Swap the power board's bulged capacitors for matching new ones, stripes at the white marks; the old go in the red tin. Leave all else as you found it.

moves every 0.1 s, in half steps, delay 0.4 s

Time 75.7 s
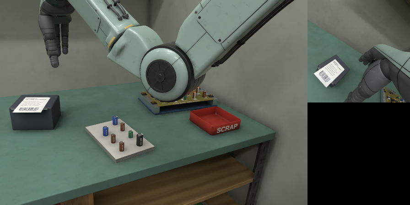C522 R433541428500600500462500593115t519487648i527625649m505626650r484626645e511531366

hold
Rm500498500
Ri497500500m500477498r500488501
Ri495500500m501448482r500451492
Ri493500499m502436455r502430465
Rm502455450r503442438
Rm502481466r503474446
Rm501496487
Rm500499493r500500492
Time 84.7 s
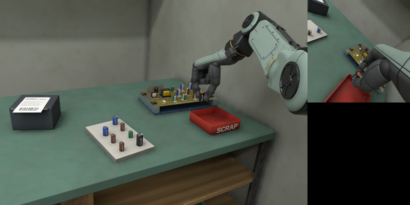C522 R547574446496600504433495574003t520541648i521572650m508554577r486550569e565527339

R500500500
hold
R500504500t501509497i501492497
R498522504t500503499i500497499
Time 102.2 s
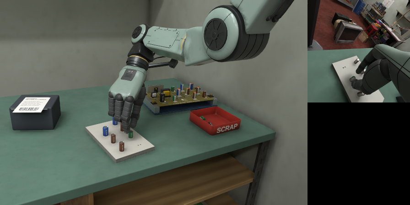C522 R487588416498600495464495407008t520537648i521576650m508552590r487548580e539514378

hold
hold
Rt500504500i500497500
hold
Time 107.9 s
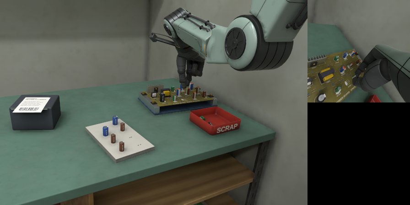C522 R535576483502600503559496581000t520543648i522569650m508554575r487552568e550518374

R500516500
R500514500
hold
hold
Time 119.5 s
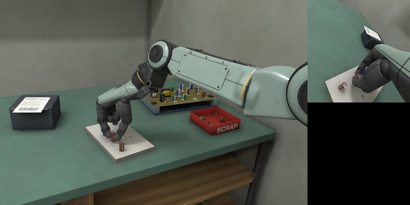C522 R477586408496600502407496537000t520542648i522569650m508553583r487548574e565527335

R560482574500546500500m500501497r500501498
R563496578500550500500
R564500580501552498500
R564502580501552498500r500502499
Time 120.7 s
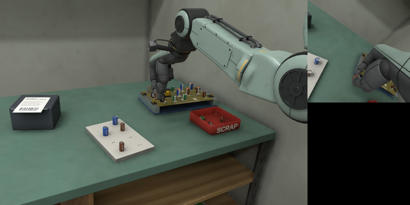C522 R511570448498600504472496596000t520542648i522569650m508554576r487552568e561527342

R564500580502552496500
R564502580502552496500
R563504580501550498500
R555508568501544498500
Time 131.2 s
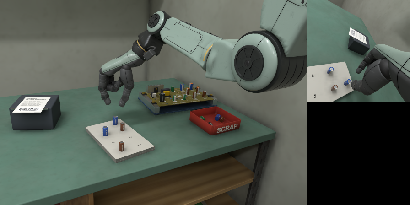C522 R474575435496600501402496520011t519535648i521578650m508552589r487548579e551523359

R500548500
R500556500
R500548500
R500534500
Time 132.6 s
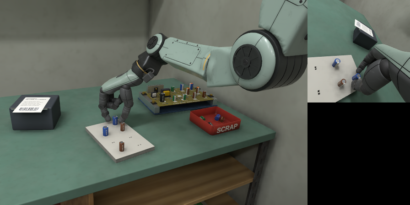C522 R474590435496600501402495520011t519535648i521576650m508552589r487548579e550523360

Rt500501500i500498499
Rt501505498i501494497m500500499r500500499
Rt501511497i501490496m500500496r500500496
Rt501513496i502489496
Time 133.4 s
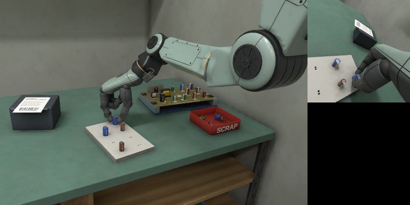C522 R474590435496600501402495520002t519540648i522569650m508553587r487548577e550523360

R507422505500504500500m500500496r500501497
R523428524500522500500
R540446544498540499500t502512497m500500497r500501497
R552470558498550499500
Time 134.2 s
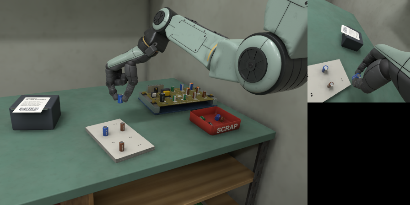C522 R481571442495600502409495540002t519540648i522569650m508553578r487550569e553524358

R560500565501556498500
R560500565503556499500
R558500565503556499500
R558500565501556498500
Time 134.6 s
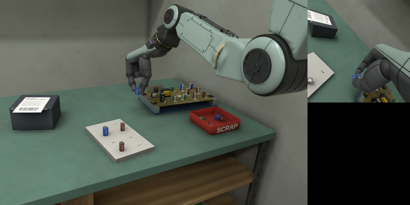C522 R494570456497600502433496574002t519540648i522570650m508554576r486551568e555524358

R558500565501558498500
R558502565502558496500
R558500565502556496500
R558502565503556499500
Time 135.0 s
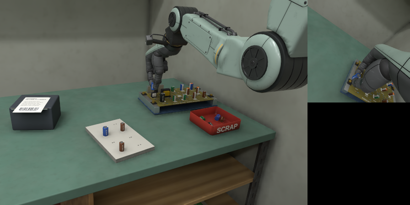C522 R507570470498600503470496595002t519540648i522570650m508554576r487552567e554522363

R554506563503554499500
R544510550502544496500
R532512537502532496500
R518508520501518498500
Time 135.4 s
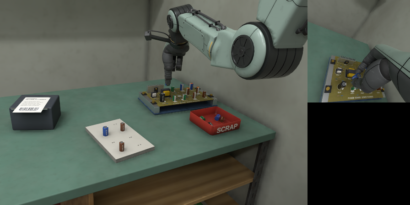C522 R520570484500600504513497599002t519540648i522570650m508554576r487552567e551519373

hold
hold
hold
R500516500
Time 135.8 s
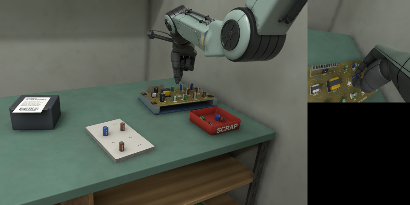C522 R529573495501600504542496590002t519540648i522570650m508554576r487552567e548514382

R501532503
R501542503
R500544500
R501534498
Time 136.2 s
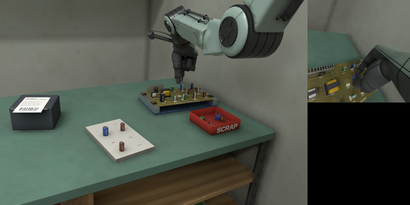C522 R529573495502600504543496590002t519540648i522570650m508554576r487552567e548514382

R500522500
R500516500
R500514500
hold
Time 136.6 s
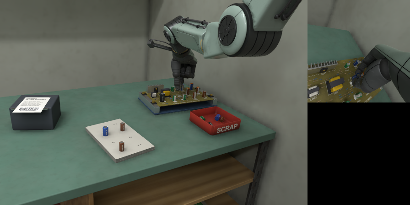C522 R530582495502600504543496590002t519540648i522570650m508554576r487552567e548513383

Rt503512497i501489497
R501504498
hold
Rt502508497i501491497
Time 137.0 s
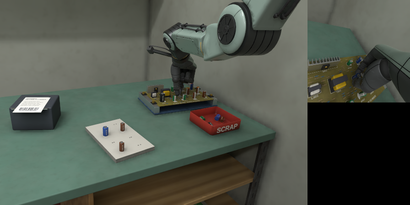C522 R530585495502600504543496590002t519540648i522570650m508554576r487552567e548513384

R501502498t501503499i501497499
Rt500499500i500501500
hold
Rt500499500i500501500
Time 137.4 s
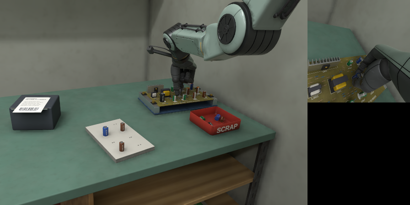C522 R530585495502600504542495590002t520541648i521570650m508554576r487552567e548513383

Rt500499500
Rt500497500i499503500
Rt500495500i499506499m500499503r500498503
R499496502t500496500m500499505r500497507
R500476500t500498500i500503500m500497507r500497508
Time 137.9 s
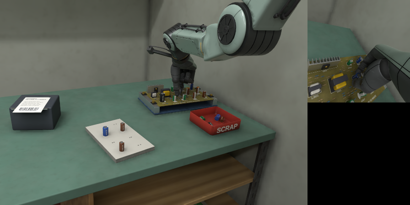C522 R530585495502600504543496590005t520539648i522572650m508554576r487552567e548513383

R504454502500498500500m500500508r500499507
R523442512500486500500r500500505
R544448520500474500500m500501505
R546496519500472500500r500500502
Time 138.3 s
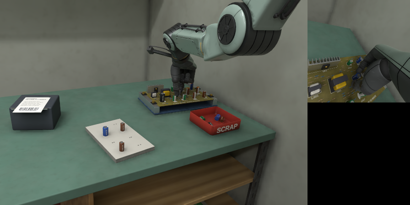C522 R530583495502600504543496590011t520535648i521578650m508552581r487549574e548513383

R537546515500476500500m500500503
R520558510
R505542504500496500500
R498522499
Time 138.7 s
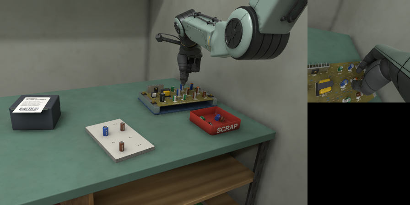C522 R537575498501600504528495596012t520534648i521578650m508552588r487549579e553515382

hold
hold
R500502500t500501500i500498500
R500504500t500504500i500495500
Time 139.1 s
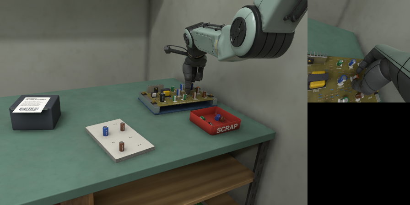C522 R539585499501600504522496597012t520534648i521578650m508552589r487549579e554514383

Ri500495500
Rt500504500i500495500
Rt500503500i501495500
R500498500t500503500i501495500
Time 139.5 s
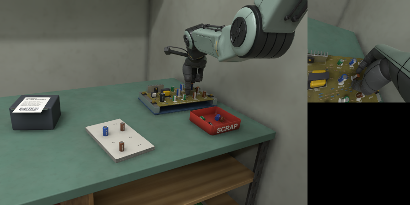C522 R539585499501600504522496597009t520536648i521576650m508552589r487549579e554514383

R500486500t500503500i501495500
R501468498t499500500i500498500
R504446491500496500500t500505499i500494498m500500499r500500499
R506432479500490500500t501510497i501490496m500500496r500500496
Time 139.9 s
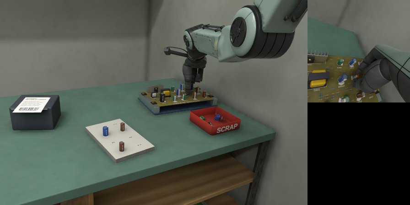C522 R540585499501600504522496597002t520540649i522570651m508552589r487549579e554514383

R515446452500476500500t502513496i502488495
R526472426499464502500m500500496r500500496
R529490413499456502500t502513496i502488496m500500496r500500497
R531498409498452499500m500500496r500500497
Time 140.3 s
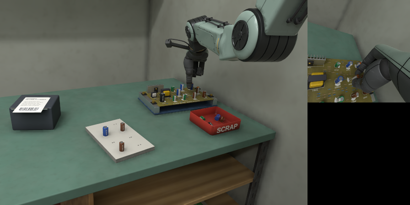C522 R540574497501600505519495598001t519540649i522568650m508552588r487549578e556516379

R530502406498452499500m500500496r500501497
R530502406497454501500
R530502406497454501500m500500496r500501497
R531506409499454502500
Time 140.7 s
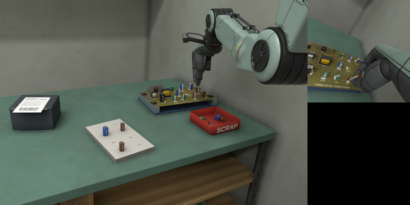C522 R546570479500600505487495599000t519542648i522568650m508553582r487549573e562523361

R528524414497456501500m500501497r500501497
R524540426497462501500
R517546447498472499500
R510544470498484499500
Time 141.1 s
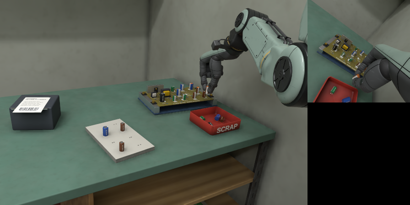C522 R552570458498600505454495589000t519542648i522568650m508553578r487550570e566526346

R505526487
R502508496497498501500
hold
R500500500
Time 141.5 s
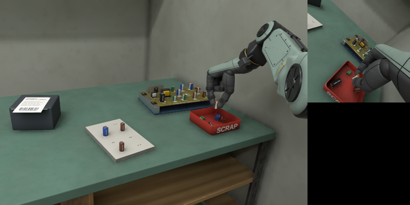C522 R556579446497600504436495577000t519542648i522568650m508554577r487551568e566527339

R500502500t503510498i502490497m500500499r500501500
R499520502t501504499i501496499
R499540502t500499500i499500500m500500501r500499500
R499542502i499500500m500500501r500499500
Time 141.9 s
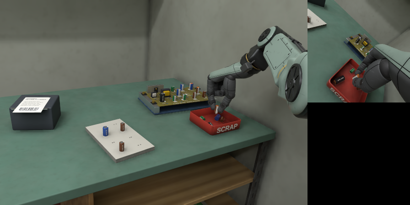C522 R556581445497600503435496576000t519542648i522568650m508554577r487551568e566527339

R499530502i500501500
R500516500t500500499
Rt500498499i500503499
Rt500496500i499504499
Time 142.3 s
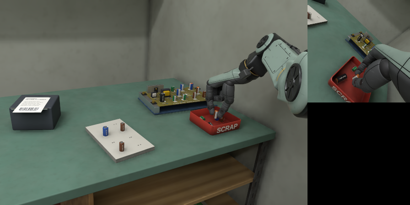C522 R556587446497600503435496576003t519540648i521569651m508554577r487550568e566527340

R498498499
R500482500i499504500m500498504r500499505
R498460499500498500500t501500501m500498505r500499506
R486440497500488500500m500498506r500499507
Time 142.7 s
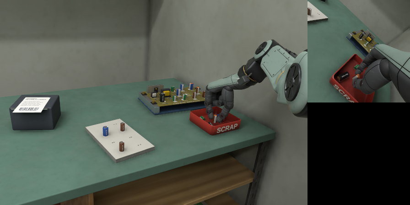C522 R556589446497600503435496576006t519538648i521572650m508554577r487550568e566527340

R473432493500478500500m500500508r500499507
R455448488500464500500
R440476484500450500500m499502504r500500503
R433492484498446499500m499501502
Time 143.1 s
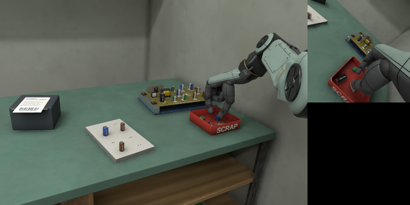C522 R555581445497600503433495574008t519536649i521576650m508551582r487549574e566527340

R431498483497446501500r500500501
R432500481499444502500m500500501
R432500481499444502500
R432500481499444502500
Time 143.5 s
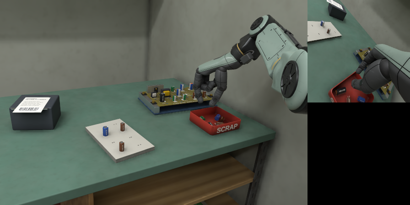C522 R543574442497600503412496548009t520537649i521576650m508553588r487549579e566526346

R432500481497446501500
R432500481497446501500
R432500481499444502500
R432500481499444502500
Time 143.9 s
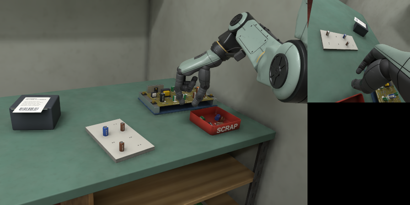C522 R528574438496600501400496507008t520537649i521576650m508552589r487548580e564525355

R432500481499446502500
R432500481497446501500
R432498481497446501500
R431500483499446502500
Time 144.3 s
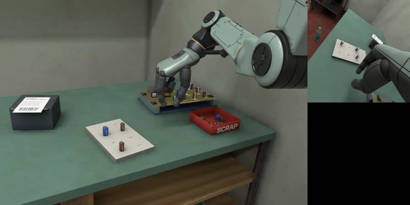C522 R513574434496600499406496466008t520537649i521576650m508552589r487548580e559522366

R432502481500446500500
R432504481500448500500
R434504482500450500500
R445504486499460502500
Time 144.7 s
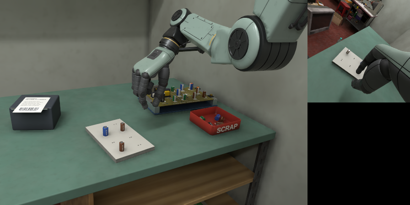C522 R498574430497600497428496430008t520537649i521576650m508552589r487548580e549517377

R459504490499470502500
R479502494500484500500
hold
hold
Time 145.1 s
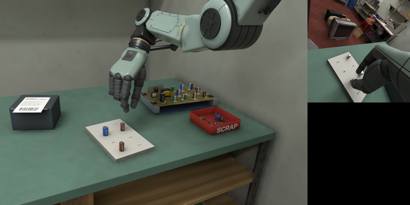C522 R484575426498600496459496409008t520537649i521576650m508552589r487548580e536509385

hold
R500518500500496500500
R498536499500490500500
R497548501500490500500
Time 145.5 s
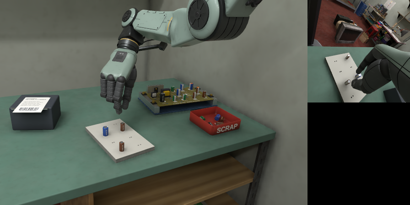C522 R481576425499600496465496406008t520537649i521576650m508552589r487548580e533507386

R500554500500494500500
R500546500
R500530500502498501500
R500514500
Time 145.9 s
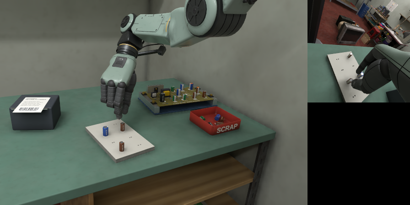C522 R481583425499600496470496405008t520537649i521576650m508552589r487548580e530504389

hold
hold
hold
Rt500504500i500498501
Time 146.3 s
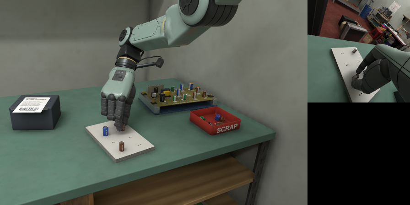C522 R481590425499600496472496404008t520537649i521576650m508552589r487548580e528501392

Rt500506500i500497501
Rt500506500i501495500
Rt500506500i501493500
Rt500505500i501493500
Rt500503499i500497499
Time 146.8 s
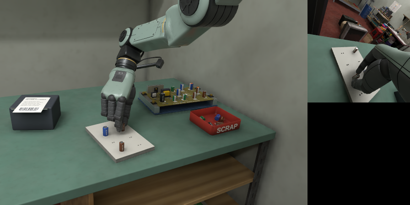C522 R481590425499600496472496404006t520539649i521575650m508552589r487548580e528501392

Rt501508497i501493497m500500498r500500498
Rt501513495i502489495m500500496r500500496
R500490500t501513495i502488495
R500474500t501514496i502487496m500500496r500500496
